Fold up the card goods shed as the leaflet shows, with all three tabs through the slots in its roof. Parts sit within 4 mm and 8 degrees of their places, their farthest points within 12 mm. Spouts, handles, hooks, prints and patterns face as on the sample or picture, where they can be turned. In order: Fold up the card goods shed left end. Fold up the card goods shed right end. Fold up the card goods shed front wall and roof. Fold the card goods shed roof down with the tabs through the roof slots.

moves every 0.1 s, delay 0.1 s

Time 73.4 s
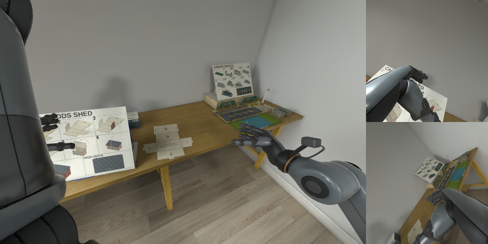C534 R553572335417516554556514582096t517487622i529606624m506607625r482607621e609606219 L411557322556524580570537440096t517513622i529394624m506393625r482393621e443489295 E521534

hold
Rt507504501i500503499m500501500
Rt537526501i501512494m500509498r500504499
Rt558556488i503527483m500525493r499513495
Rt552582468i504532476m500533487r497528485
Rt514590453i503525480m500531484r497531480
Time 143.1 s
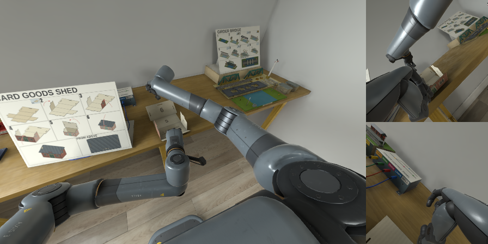C546 R458607413488598517443480580028t517516608i527577609m506544575r487540567e543578326 L493617338492587549514550414000t524456581i524452624m506457575r487460567e414595268 E479546

hold
hold
hold
Rt500500501i500501502 L500500500
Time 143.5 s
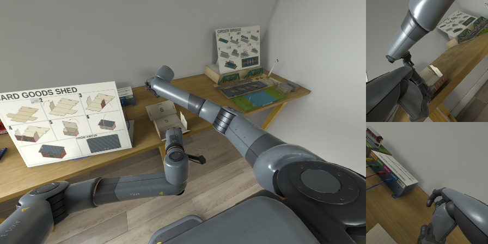C546 R457606416486597520444476579028t517516608i527577609m506544575r487540567e542578326 L493617338493588548513548413000t524456581i524452624m506457575r487460567e414595268 E479546

Rt500496508i501506510
Rt499486514i501517515
Rt500476513i502522512
Rt500476507i501517506
hold
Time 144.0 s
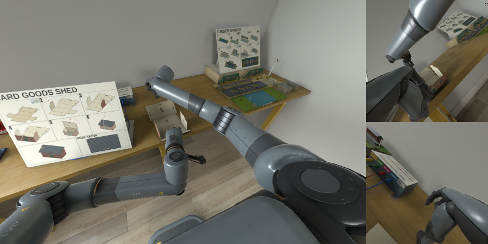C546 R457606416486597520444476579050t516503621i528594623m506544575r487540567e542578326 L493617338493588548513548413000t524456581i524452624m506457575r487460567e414595268 E479546

Ri500505499
hold
hold
hold
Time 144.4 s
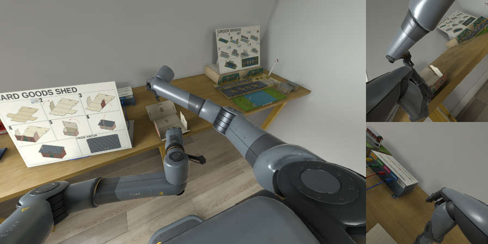C546 R457606416486597520444476579069t517488622i529603625m506544575r487540567e542578326 L493617338493588548513548413000t524456581i524452624m506457575r487460567e414595268 E479546

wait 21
R498506507500501500500 L502499500500499500500
R496512513 L503499500
R497518510499502500500
R499522504499502499500 L500500501
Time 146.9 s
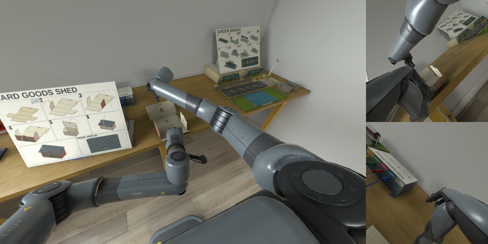C546 R456609419486597520445476580069t517488622i529602625m506544575r487540567e539577326 L494617338492588548514548414000t524456581i524452624m506457575r487460567e415595268 E479546

R502518498497503498500 L498499504501500500500
R505512493494504496500 L496499508502499501500
R507506488493503495500 L495499509503499501500
R508501484493501495500e510498502 L496498509505499501500
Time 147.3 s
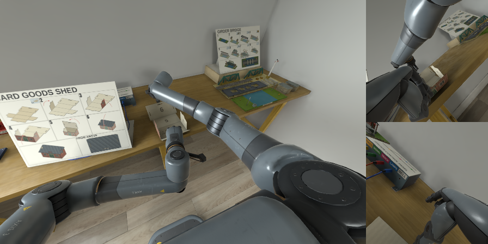C546 R457616417491599514448483584069t517488622i529602625m506544575r487540567e536578325 L493616340491587549514550415000t524456581i524452624m506457575r487460567e415595269 E479546

R510500481493500495500t500499500 L496498509506499501500
R510501480494500496500 L496499509506498501500
R509504481494500497500 L495501510506498501500
R508508483495500497500 L495501511505499501500
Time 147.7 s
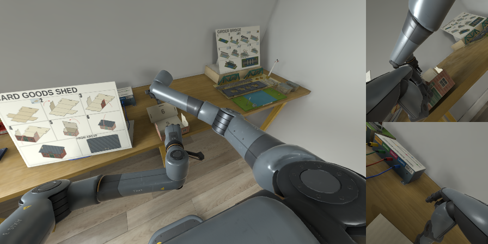C546 R461617409497600505448495585069t517487622i529602625m506544575r487540567e541579326 L491616345489582556515557419000t524456581i523453624m506457575r487460567e414594269 E479546

R507513487t500499500 L495500510504499500500
R504517491 L496500508503499500500
R502519494 L497501505i500501500e499496502
R501516496 L498501503
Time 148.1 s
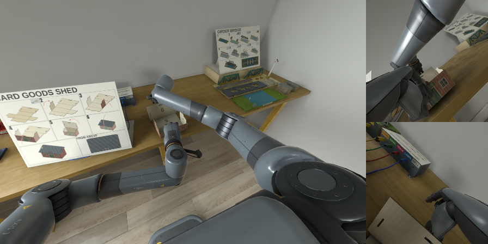C546 R464623404499600501448499585069t517487622i529602625m506544575r487540567e545582324 L489616349488579560516561423000t524456581i523453624m506457575r487460567e414594269 E479546

R501506497 L499501502
R501495497 L499502502
R501490497
R501490497 L500502500
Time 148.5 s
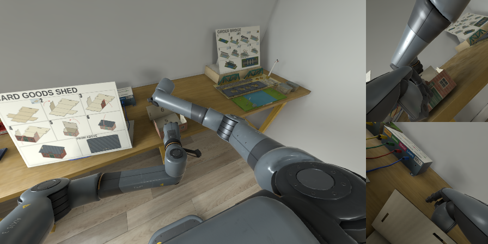C546 R464624402499600501448499585069t517488622i529602625m506544575r487540567e547584324 L489617349488579560516562423000t524456581i523454624m506457575r487460567e414593270 E479546

R502490497 L500502499501499500500
R502489496 L500501499502499501500
R502489495t500498499 L500501499503499501500
R502488495 L501501499504499501500i500499500
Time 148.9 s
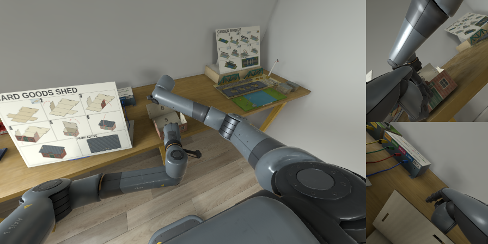C546 R465620401499600501448498585068t517489622i529602625m506544575r487540567e548583324 L489617349486578562516563424000t524456581i523454623m506457575r487460567e415594269 E479546

R502489494499499500500t500496498 L501501499506498501500
R502490493498498499500 L500500499507498501500
R502490492498497499500 L501501499507498501500i500498501
R502490492498496498500 L501501499506498502500
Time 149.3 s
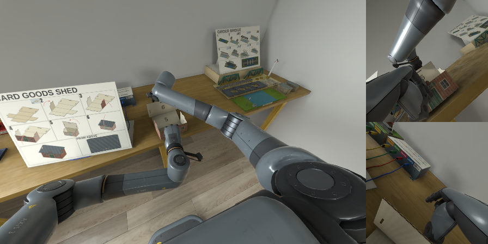C546 R466615398500600500446500584069t517488621i529603625m506544575r487540567e550583324 L489617349484572568517570430000t524457581i523454623m506457575r487460567e416595269 E479546

R501492490497495498500t500498499 L501500499507497502500
R502494490496495497500t501500500 L501500499509497502500
R502495489496495497500t501501500 L501501499509497503500
R502496489495496496500t501502501 L500502499509497503500e508501504
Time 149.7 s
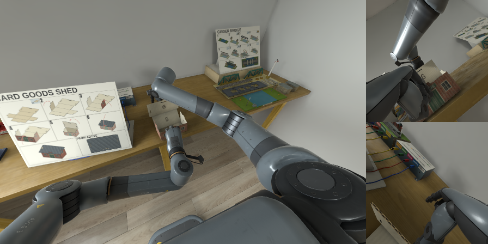C546 R466612394504600495440506580069t517488621i529603625m506544575r487540567e551581325 L489618349478563575518578440000t524456581i523453624m506457575r487460567e419596269 E479546

R502498488495496496500t501502501e501494503 L501502499509497503500
R503498488496495497500t501502501 L501501499509497503500
R503499487496495497500t501502500 L501501499509497503500
R504500486496496497500t501501500 L501501499508497503500
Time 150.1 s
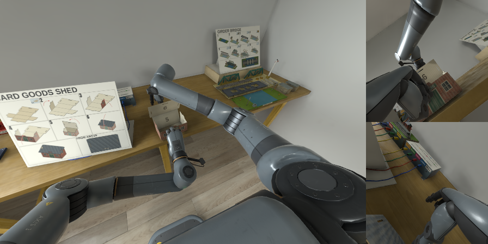C546 R468611388509599489435514575065t518492623i529603624m506544575r487540567e552579326 L489618348472551581516586452000t524456581i524452624m506457575r487460567e422597271 E479546

R504501487497497497500 L501501499507497502500
R503501490497498497500 L500501500506498502500
R502501494t500499499 L500501500504499501500
hold
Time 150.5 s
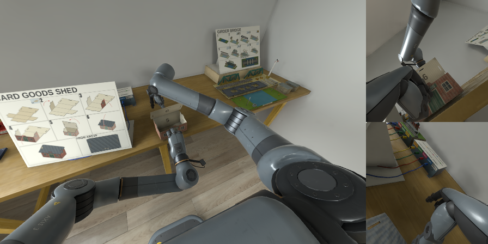C546 R469611383514598485433521571064t518493623i529603624m506544575r487540567e553578326 L489618348467541585515591461000t524456581i524452624m506457575r487460567e426598271 E479546

R500501499 Li500501500
Rt500499500
hold
hold
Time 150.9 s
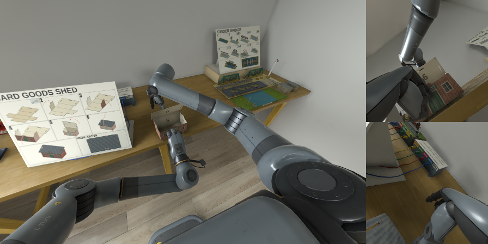C546 R469611383514598484433521571065t518492622i529603624m506544575r487540567e553578326 L489618348467541585515591462000t524456581i523454623m506457575r487460567e426599271 E479546

hold
R500498506502500502500t499514503i499495501 L501501497502499501500
R500497513505502504500t499517502i499489501 L503502494504499502500e506506496
R498500518506503505500i499490500 L504503493e505509493
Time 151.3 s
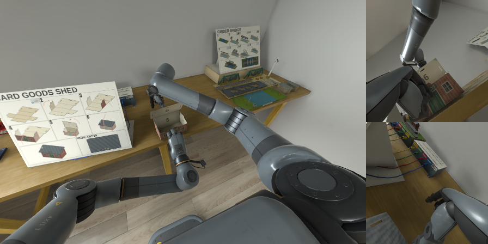C546 R469610385513598486433518572058t517498623i528599626m506544575r487540567e553578326 L490618347466539586514592464000t524456581i523454623m506457575r487460567e427599271 E479546

R495505519507504506500t500504500i499492499 L504503492e504509492
R494508518507505506500t500500499i499493499 L504503492e504509493
R496507517506505505500t500501500i500496500 L504504492e504509492
R499498514504503504500i500496500 L503504494e504509492
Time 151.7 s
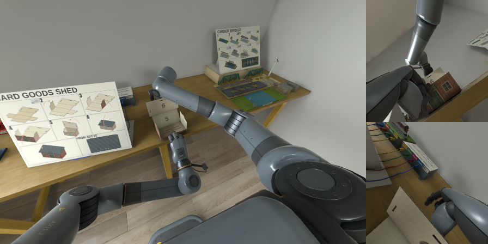C546 R467613393504600495437506577043t517507624i527588625m506544575r487540567e553580325 L491620344466537586514593465000t524456581i523453624m506457575r487460567e429603268 E479546

R500488511503502502500t500501500i500499500 L503504495e503507493
R501479508t500499500m500500499r500500499 L502503496
R502475504500501500500t500497500m500500501r500500501 L501502498
R503478501t500499500i500499500m500500499r500500499 L500501499
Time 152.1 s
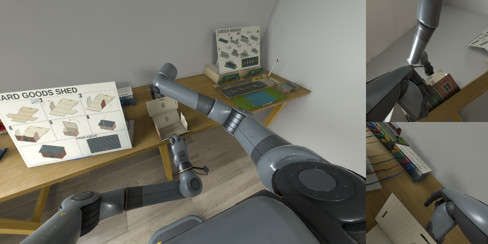C546 R467607398501600498439502579041t517508624i527586625m506544574r487540566e552579326 L492621342466538586514593465000t524456581i523453624m506457575r487460567e430606265 E479546

R503484499499500499500
R502491499
Rm500500499r500500499
hold
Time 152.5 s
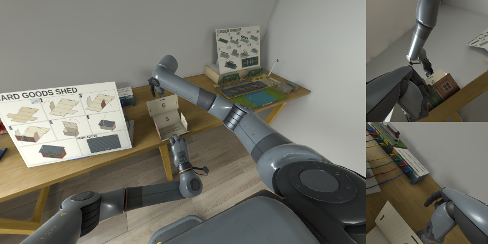C546 R468601398502600497439503579041t517507624i527585625m506544574r487540566e552576327 L492621342466538586514593465000t524456581i523453624m506457575r487460567e430606265 E479546

hold
hold
R506495490498501499500i500499500m500500502r500500502 L499499500
R513491479496501498500t500499500m500500501r500500501 L498498500
R515491473495500496500 L499498501
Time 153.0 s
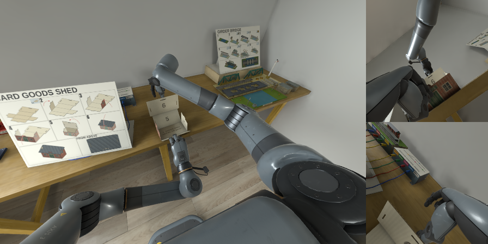C546 R470600394503600495440506580041t517507624i527585625m506544574r487540566e553576327 L492621342466538586514593465000t524456581i523453624m506457575r487460567e430606265 E479546

R515495471493500494500m500500499r500500499 L500498502
R514499468491500493500 L499498502
R515504466490500493500m500500499
R515511466490500492500e511502498 L499499501
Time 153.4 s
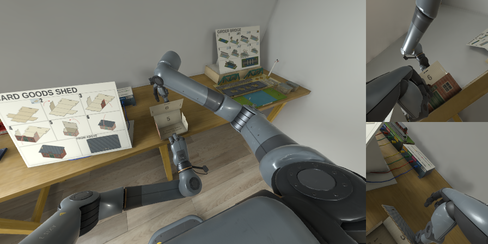C546 R476598381511598485441519578041t517507624i527585625m506544574r487540565e558576326 L492621342466538586514593465000t524456581i523453624m506457575r487460567e429605265 E479546

R513515470489500492500
R510518476489500492500 L500499501i500501500
R507519481490500492500 L499499502
R506516484492500494500 L498498503
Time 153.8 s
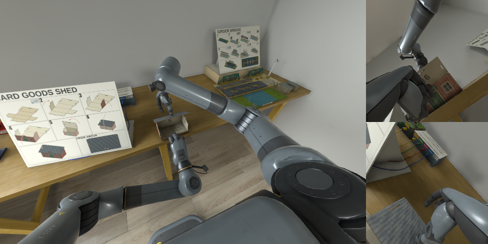C546 R482604369522593471444537574041t517507624i527585625m506544573r487540565e562578325 L492620343466538586514593465000t524456581i523453624m506457575r487460567e429605265 E479546

R505512488495500497500 L498497503
R503506493 L498496504
R501502497499500499500 L497496506i500499500
L495497507
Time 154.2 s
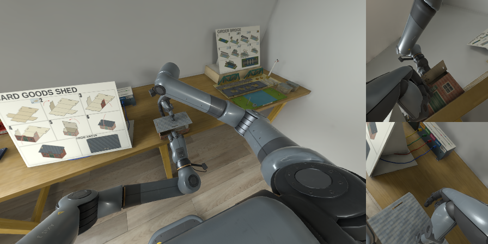C546 R484608364526590465446544572041t517506624i527585625m506544573r487540565e562580325 L491619345466538586514593465000t524456581i523453624m506457575r487460567e428605266 E479546

L495498506
L497499504
hold
Li500498501m500499500
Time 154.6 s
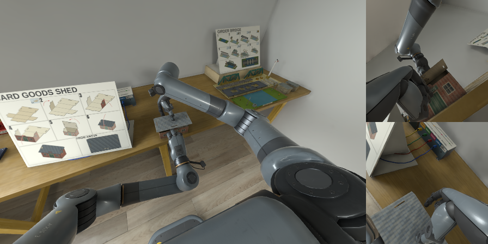C546 R484608364527590464446544572041t517507624i527585625m506544573r487540565e562579325 L489618347466538586514593465000t524457581i523453624m506457575r487460567e427604266 E479546

hold
R500501500
R500502502 Li500499500
R499502504
R499502505
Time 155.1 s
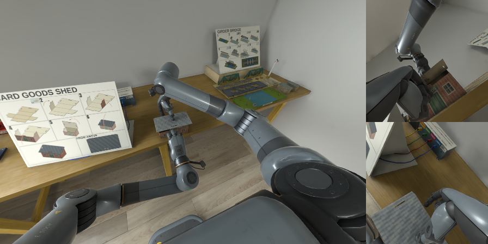C546 R484608365527590464446544571041t517507624i527585625m506544573r487540565e561579325 L489618347466538586514593465000t524456581i523453624m506456575r487460567e427604266 E479546

R498502505 Li500498501
R498502505
R498502505
R499501504 Li500499500
